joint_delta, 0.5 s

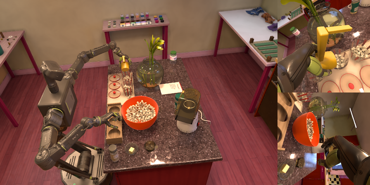R joints 127 80 -111 130 78 -36 -18, 472 -234 1168, 71 -7 -70, 34 91 25, 42, tips 15 19 124, 24 75 125, 6 76 125, -10 40 66, -21 39 59. L joints 96 79 -79 75 98 -74 6, 489 517 1104, -8 -25 -97, -99 -8 10, 67, tips 17 -6 125, 21 -88 126, 4 -89 125, -13 -90 121, -28 -85 109. Torso joints 449. Base. Camera 671 -1177 2267, -3 75 -66, 100 -2 -7

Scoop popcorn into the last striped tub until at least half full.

R501500500500501499500501t500499500i500500500r500500500l500500500 L472494474343732513419485t500469496i500517500m500509499r501503500l500500500 B500500500
